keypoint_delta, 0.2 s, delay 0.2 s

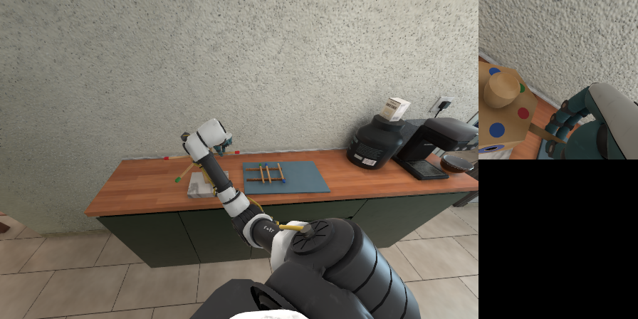R -81 435 565, 8 99 15, 0 -15 99, 4, tips 14 36 124, 23 54 125, 6 56 125, -10 43 56, -22 42 51. Base. Head -44 40. Camera 659, 0 65 76, 100 0 0

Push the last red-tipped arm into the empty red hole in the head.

R511503500490500502491502494t505517494i498492497m500492496r500500500l501499501 B500500500
